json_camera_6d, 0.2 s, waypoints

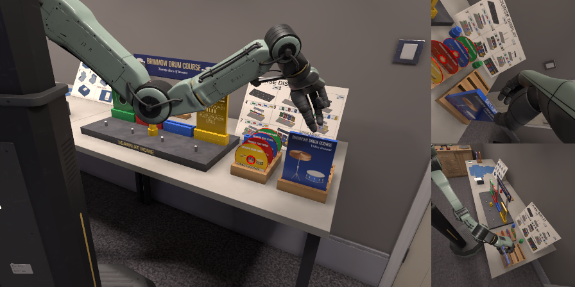R 280 -58 773, 37 91 17, 47 -35 81, 30, tips 19 32 149, 31 81 150, 9 81 149, -14 48 80. Base. Camera 485, 4 -91 -41
{"arm": {"position": [0.280, -0.058, 0.773], "rotation": [-0.800, 0.222, 0.557, 0.468, -0.348, 0.812], "gripper": 0.030, "thumb": [0.019, 0.032, 0.149], "index": [0.031, 0.081, 0.150], "middle": [0.009, 0.081, 0.149], "ring": [-0.014, 0.048, 0.080]}, "base": [0.000, 0.000, 0.000]}

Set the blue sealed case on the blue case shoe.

{"arm": {"position": [0.282, -0.052, 0.775], "rotation": [-0.799, 0.224, 0.558, 0.468, -0.350, 0.811], "gripper": 0.030, "thumb": [0.019, 0.032, 0.149], "index": [0.031, 0.081, 0.150], "middle": [0.009, 0.081, 0.149], "ring": [-0.014, 0.048, 0.080]}, "base": [0.000, 0.000, 0.000]}
